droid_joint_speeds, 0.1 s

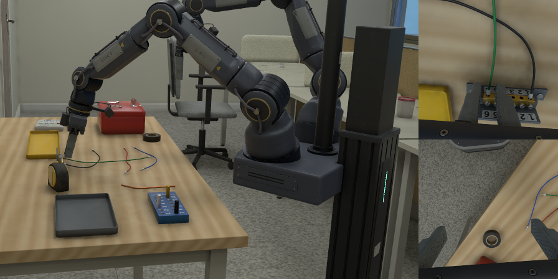R joints -26 37 17 79 -26 80 49, 445 24 1053, 0 0 -100, 0 100 0, 110. L joints 10 48 -14 74 -24 42 46, 587 419 838, 15 19 -97, -77 64 1, 18. Torso joints 495. Camera -678 1530 1309, 55 -80 -24, -82 -58 5

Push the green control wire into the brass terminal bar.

[0.00, 0.00, 0.00, 0.00, 0.00, 0.00, 0.00, 0.00, 0.04, -0.27, 0.21, -0.13, 0.30, 0.71, -0.20, 0.47, 0.000]
